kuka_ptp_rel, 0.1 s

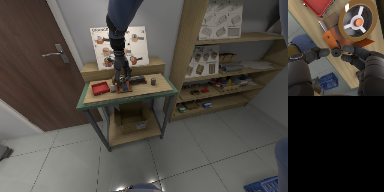R joints 149 -13 -146 100 -11 47 -134, 697 165 91, 0 0 -100, 95 -32 0, 32, tips 0 -28 158, 15 27 160, -15 26 160. Torso joints 447. Base. Camera 139 3 451, 75 3 -66, 4 -100 0

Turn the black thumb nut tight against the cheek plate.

PTP_REL {A1 -0.36, A2 0.50, A3 0.82, A4 0.01, A5 -1.51, A6 -0.12, A7 -3.08}
GRIP(32.5)
